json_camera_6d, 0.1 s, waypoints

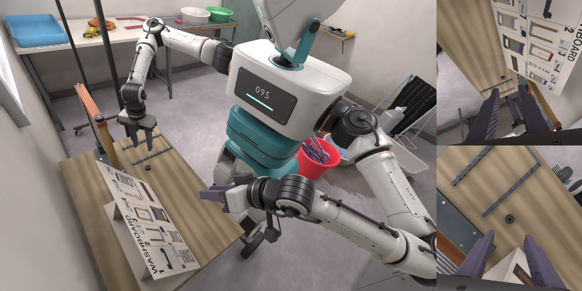R -322 1 887, -13 69 71, 97 23 -5, 52. L -24 131 580, -65 15 75, -73 15 -66, 32. Base. Camera 832, 13 -70 -71
{"right": {"position": [-0.322, 0.001, 0.887], "rotation": [0.203, -0.685, 0.700, 0.971, 0.232, -0.054], "gripper": 0.052}, "left": {"position": [-0.024, 0.131, 0.580], "rotation": [0.215, 0.977, -0.013, -0.733, 0.152, -0.663], "gripper": 0.032}, "base": [0.000, 0.000, 0.000]}

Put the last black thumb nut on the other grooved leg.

{"right": {"position": [-0.327, 0.033, 0.921], "rotation": [-0.193, -0.717, 0.670, 0.972, -0.049, 0.228], "gripper": 0.052}, "left": {"position": [-0.024, 0.132, 0.580], "rotation": [0.216, 0.976, -0.012, -0.733, 0.154, -0.663], "gripper": 0.032}, "base": [0.000, 0.000, 0.000]}
